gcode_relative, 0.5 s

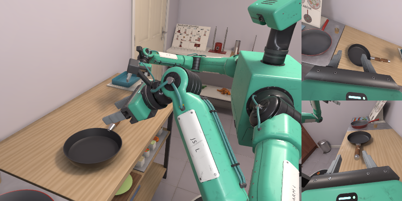R 601 -122 180, -1 94 -34, 100 3 5, 64. L 513 377 288, 82 -16 -55, -9 -98 15, 60. Base. Camera 313 868 588, 18 -88 -45, -97 -23 5

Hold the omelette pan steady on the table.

T1 G91 G1 X11.0 Y-7.3 Z-21.2 A2.8 B17.3 C-10.4 S46.0
T2 G91 G1 X73.6 Y-8.2 Z-90.5 A-1.7 B3.5 C-1.7 S34.9
